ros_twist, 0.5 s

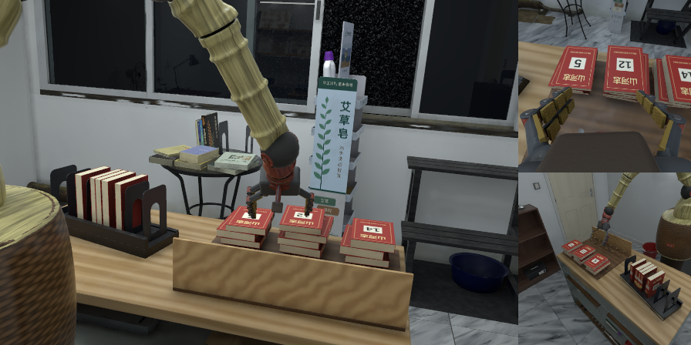R 565 -476 155, 66 4 -75, 10 -99 4, 123. Base. Camera -595 -602 588, 95 15 -27, 17 -98 5

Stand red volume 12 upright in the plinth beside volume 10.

twist: {linear: {x: -0.013, y: -0.101, z: -0.010}, angular: {x: 0.09, y: -0.36, z: -0.19}}
gripper: {position: 0.123}
cmd_vel: {linear: {x: 0.000, y: 0.000}, angular: {z: 0.000}}
